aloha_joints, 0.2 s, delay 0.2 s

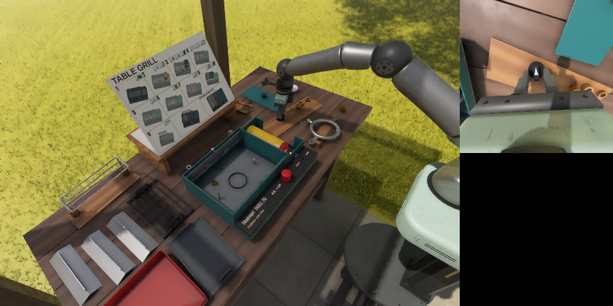R joints -2 55 -4 64 4 61 -21, 708 -3 39, 0 0 -100, 32 -95 0, 30. Torso joints 469. Base. Camera 259 778 775, 48 -46 -75, -74 -66 -7
[-0.033, 0.967, -0.070, 1.111, 0.064, 1.061, -0.368, 0.27, 0.469, 0.000, 0.000, 0.000]

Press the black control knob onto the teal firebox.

[-0.032, 0.978, -0.069, 1.115, 0.064, 1.047, -0.369, 0.27, 0.469, 0.000, 0.000, 0.000]
